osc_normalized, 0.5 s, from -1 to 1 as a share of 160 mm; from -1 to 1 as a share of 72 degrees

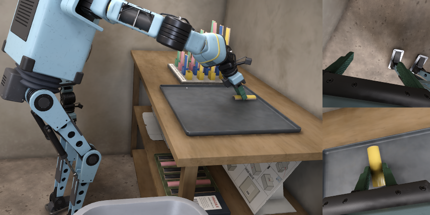R 574 -572 842, 52 -24 -82, -40 -92 2, 31. L 142 321 378, 1 0 -100, 1 -100 0, 110. Base. Camera -475 -1332 1287, 58 72 -39, 80 -60 7

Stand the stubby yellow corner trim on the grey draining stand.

[-0.157, 0.299, 0.375, -0.344, 0.168, 0.390, 0.99, 0.000, 0.000, 0.000, 0.000, 0.000, 0.000, -1.00, 0.000, 0.000, 0.000]
